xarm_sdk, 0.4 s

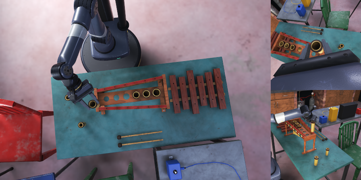R 527 -41 354, 63 35 -69, 49 -87 0, 42. Base. Camera 587 160 1306, -11 2 -99, 13 99 0
arm.set_servo_cartesian([526.6, -40.9, 353.9, -179.9, -46.4, 29.0])
arm.set_gripper_position(323)
base.move(0.0, 0.0, 0.0)

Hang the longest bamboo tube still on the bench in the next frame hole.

arm.set_servo_cartesian([507.9, 61.8, 355.4, -179.1, -46.2, 42.3])
arm.set_gripper_position(247)
base.move(0.1, 0.0, 0.0)
